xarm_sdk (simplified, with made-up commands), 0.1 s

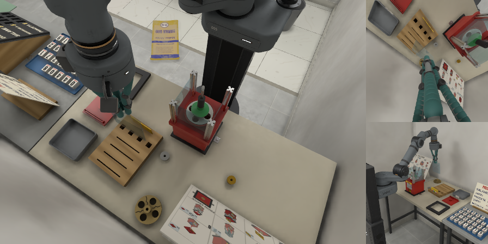R 635 -53 327, 8 -4 -100, -99 5 -9, 7. Base. Camera 755 191 754, -35 -21 -91, -50 86 -1
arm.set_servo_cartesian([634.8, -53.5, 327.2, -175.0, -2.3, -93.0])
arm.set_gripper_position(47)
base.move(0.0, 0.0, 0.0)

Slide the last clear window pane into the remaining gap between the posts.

arm.set_servo_cartesian([597.4, -30.5, 360.2, -176.4, -3.1, -92.5])
arm.set_gripper_position(0)
